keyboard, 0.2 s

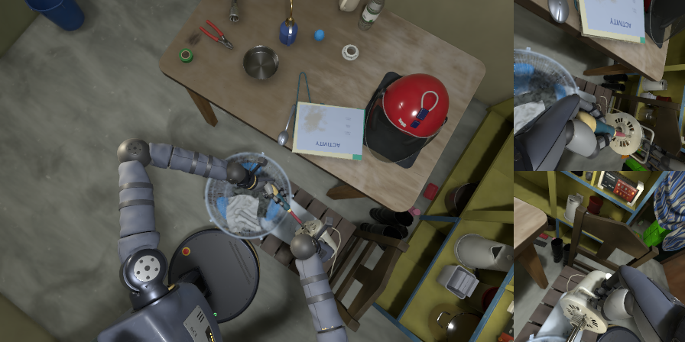R 213 1009 -120, -2 97 25, 76 18 -62, 0, tips 16 42 124, 22 51 126, 5 47 122, -12 45 120, -27 47 109. L 85 1025 17, 62 18 -76, -34 -82 -47, 14, tips 21 -29 123, 23 -61 125, 4 -57 123, -10 -43 56, -22 -41 51. Camera 1897, -1 99 13, 100 1 0

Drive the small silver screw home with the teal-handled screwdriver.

L> r1 s1 k15 q4 j17 x14
